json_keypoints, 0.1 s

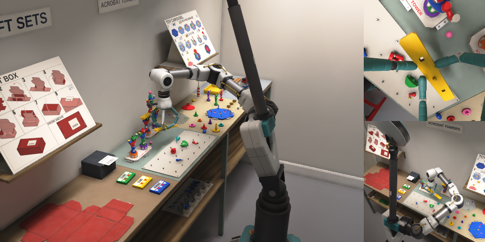R 604 -73 79, 0 0 -100, 33 -94 0, 29, tips 0 -21 165, 22 14 168, -16 5 164. Camera -229 1682 1002, 35 -84 -40, -92 -39 0
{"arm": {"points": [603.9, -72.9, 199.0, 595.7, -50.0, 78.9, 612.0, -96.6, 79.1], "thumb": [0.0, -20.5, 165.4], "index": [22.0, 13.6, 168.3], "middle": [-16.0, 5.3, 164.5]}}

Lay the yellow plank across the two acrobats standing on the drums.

{"arm": {"points": [629.9, -3.1, 224.8, 623.1, 12.4, 104.7, 636.4, -19.3, 104.8], "thumb": [0.0, -17.7, 163.7], "index": [12.8, 7.2, 163.8], "middle": [-13.0, 6.9, 163.8]}}
